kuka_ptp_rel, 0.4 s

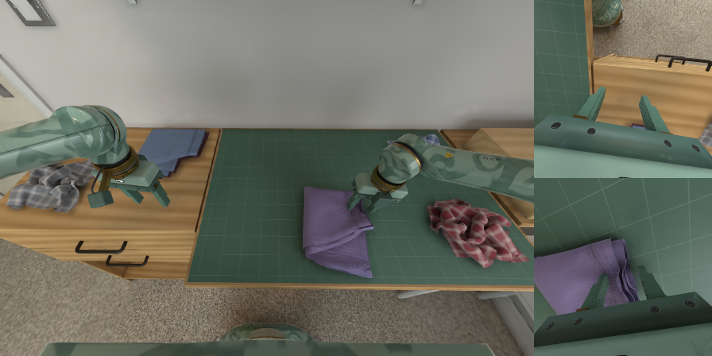R joints 82 58 -96 108 -127 83 34, 449 -271 824, 1 7 -100, -11 -99 -7, 52. L joints 84 64 -83 121 115 -106 82, 417 283 912, 0 -1 -100, 14 99 -1, 60. Torso joints 296. Base. Head 0 52. Camera 158 0 1325, 62 0 -78, 0 -100 0

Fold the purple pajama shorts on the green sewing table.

R: PTP_REL {A1 0.09, A2 -1.17, A3 -0.15, A4 0.21, A5 -1.01, A6 0.57, A7 1.32}
R: GRIP(36.4)
L: PTP_REL {A1 -0.01, A2 0.00, A3 0.01, A4 -0.04, A5 0.00, A6 0.01, A7 -0.05}
